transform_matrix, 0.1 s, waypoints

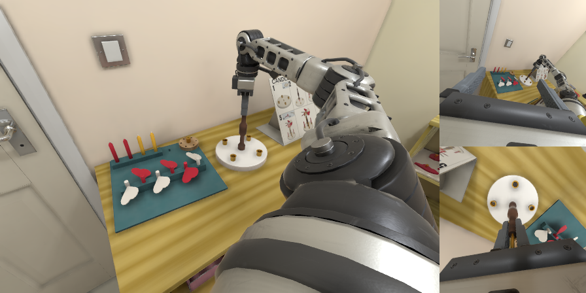R 341 -634 194, 0 0 -100, -38 92 0, 14. L 345 166 499, 45 -88 -17, -86 -48 20, 110. Base. Head -58 37. Camera 87 -73 491, 43 -68 -60, -84 -54 0
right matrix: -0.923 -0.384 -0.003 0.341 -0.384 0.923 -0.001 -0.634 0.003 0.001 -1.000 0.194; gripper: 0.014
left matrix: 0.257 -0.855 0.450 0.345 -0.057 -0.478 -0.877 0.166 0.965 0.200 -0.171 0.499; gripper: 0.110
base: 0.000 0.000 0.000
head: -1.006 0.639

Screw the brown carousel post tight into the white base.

right matrix: -0.995 -0.097 -0.003 0.343 -0.097 0.995 0.000 -0.636 0.003 0.001 -1.000 0.192; gripper: 0.010
left matrix: 0.257 -0.856 0.449 0.345 -0.057 -0.478 -0.877 0.165 0.965 0.200 -0.172 0.499
head: -0.989 0.635
